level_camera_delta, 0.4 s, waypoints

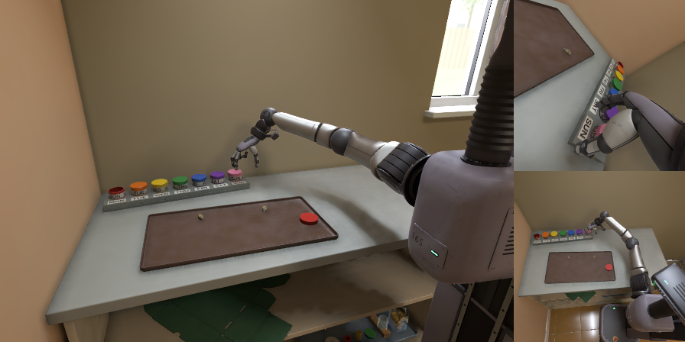R -40 357 1020, 3 100 -2, -97 2 -23, 67, tips 13 0 105, 20 78 106, 5 79 105, -9 34 55. Base. Camera 461, 0 35 94, 100 0 0

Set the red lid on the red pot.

R589499395499443502499t500500500i500500500m500500500r500500500 B500500500
